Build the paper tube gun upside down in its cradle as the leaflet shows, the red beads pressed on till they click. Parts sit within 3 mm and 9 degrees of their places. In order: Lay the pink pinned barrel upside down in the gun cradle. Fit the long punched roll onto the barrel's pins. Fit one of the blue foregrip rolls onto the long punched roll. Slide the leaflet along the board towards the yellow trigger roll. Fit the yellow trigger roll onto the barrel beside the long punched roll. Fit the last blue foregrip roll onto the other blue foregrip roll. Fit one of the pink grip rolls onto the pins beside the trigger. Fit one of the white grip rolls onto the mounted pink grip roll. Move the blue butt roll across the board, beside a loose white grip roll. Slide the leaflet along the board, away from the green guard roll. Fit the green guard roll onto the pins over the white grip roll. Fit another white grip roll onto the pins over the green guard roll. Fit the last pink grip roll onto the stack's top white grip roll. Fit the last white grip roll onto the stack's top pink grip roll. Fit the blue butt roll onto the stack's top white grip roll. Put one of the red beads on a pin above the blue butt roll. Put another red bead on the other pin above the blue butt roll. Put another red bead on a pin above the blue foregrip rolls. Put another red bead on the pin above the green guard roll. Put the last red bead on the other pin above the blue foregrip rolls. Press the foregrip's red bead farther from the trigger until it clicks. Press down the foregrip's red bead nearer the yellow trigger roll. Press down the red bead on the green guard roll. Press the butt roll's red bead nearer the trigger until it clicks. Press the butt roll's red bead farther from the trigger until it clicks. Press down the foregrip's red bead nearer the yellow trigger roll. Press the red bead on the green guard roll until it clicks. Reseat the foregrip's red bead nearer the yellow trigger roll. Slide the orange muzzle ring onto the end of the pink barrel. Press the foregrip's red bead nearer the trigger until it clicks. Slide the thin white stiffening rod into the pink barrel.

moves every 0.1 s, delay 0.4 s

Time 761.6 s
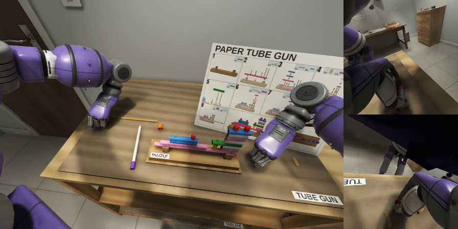C546 R568601296494600495422492438009t516530624i516562625m507544565r489542558e599549247 L427603339467594508524500597013t517473606i517433607m506456574r490460567e408529310 E528546

R500487500t500505500 L500504500
R500488500i500499500 L500503500
R500490500m500501502 Lt500500501
R499494500
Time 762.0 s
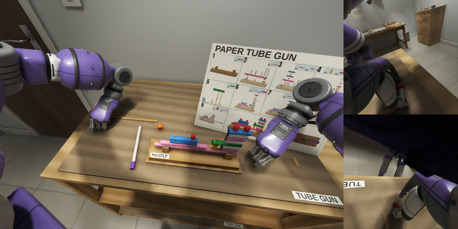C546 R568598296494600495422492438020t515521624i515568625m506543571r490540565e600548246 L427606339467594508524500597013t517473606i517433607m506456574r490460567e409530310 E528546

L500502500500500500500t500501501
R500500501
Rr500500501
Lt500501502
